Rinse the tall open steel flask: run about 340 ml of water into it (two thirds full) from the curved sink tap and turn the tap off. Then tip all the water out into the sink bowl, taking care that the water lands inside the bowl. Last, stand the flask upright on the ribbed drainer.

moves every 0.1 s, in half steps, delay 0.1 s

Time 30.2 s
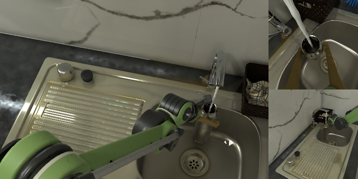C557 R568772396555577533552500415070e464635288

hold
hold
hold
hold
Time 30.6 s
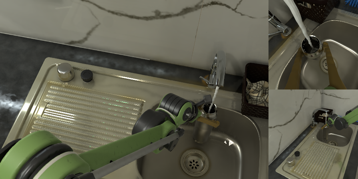C557 R568772396555577533552500415070e464635288

hold
hold
hold
hold
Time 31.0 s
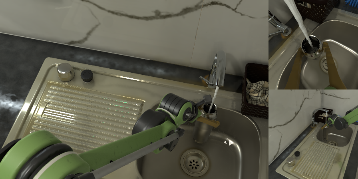C557 R568772396555577533552500415070e464635288

hold
hold
hold
hold
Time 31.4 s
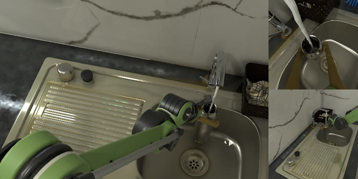C557 R568772396555577533552500415070e464635288

hold
hold
hold
hold
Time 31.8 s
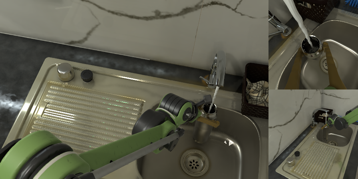C557 R568772396555577533552500415070e464635288

hold
hold
hold
hold
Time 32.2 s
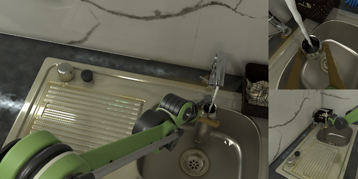C557 R568772396555577533552500415070e464635288

hold
hold
hold
hold
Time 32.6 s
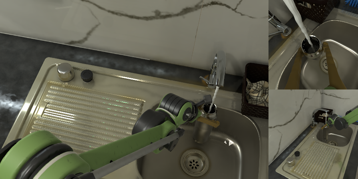C557 R568772396555577533552500415070e464635288

hold
hold
hold
hold
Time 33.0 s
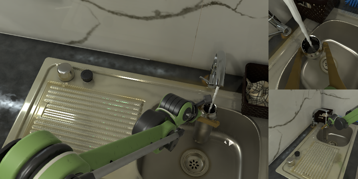C557 R568772396555577533552500415070e464635288

hold
hold
hold
R496494498
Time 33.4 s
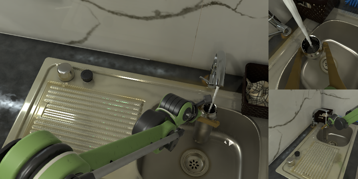C557 R568772396555577533552500415070e464635288

R478490498
R454484497
R430474496
R420460497502498502500
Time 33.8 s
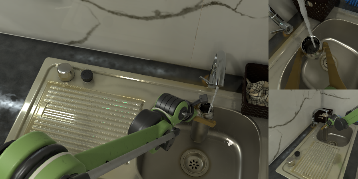C557 R563771396555577533552499415070e461634287

R430434498502494500500
R448414498500490500500
R456406499500490500500
R460404500500490500500
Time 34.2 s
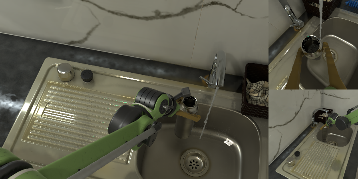C557 R548759397553577535556500417070e450628276

R460404500502490498500
R458406501502488498500
R445414504502488500500
R432430511500488500500
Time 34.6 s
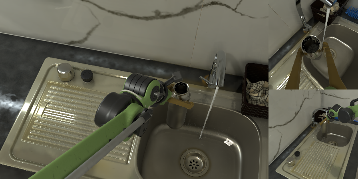C557 R539738397550577539562500421070e439624261

R420454515500486498500
R409474520502486498500
R403488521502486500500
R401494521500486502500
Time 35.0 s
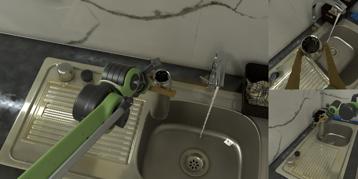C557 R521728401547577544569499428070e432623251

R403496521500486502500
R401496523500486500500
R401498523500486500500
R401498523502486502500
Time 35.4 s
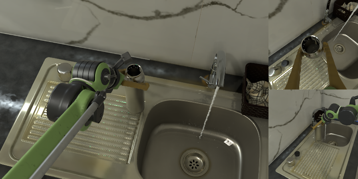C557 R499728406542577548576499435070e430623247

R403496521500488502500
R409500520500488500500
R432514514500490500500
R459528507500494502500
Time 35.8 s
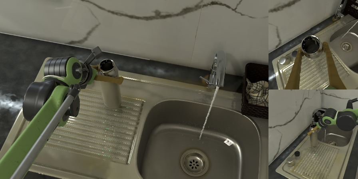C557 R478728412538577552582499442070e430623246

R482532502
R494526497
R500512496
hold
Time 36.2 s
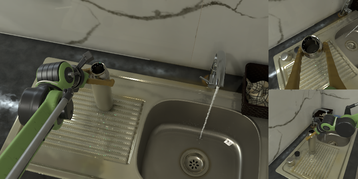C557 R473735413536577553583500445070e430623250

R498498498500500500500
hold
hold
hold
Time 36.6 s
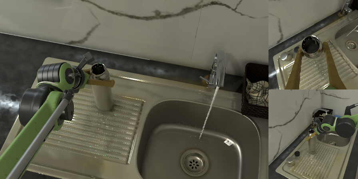C557 R473735413536577553583500445070e430623250

hold
R500502498500500500526
hold
hold
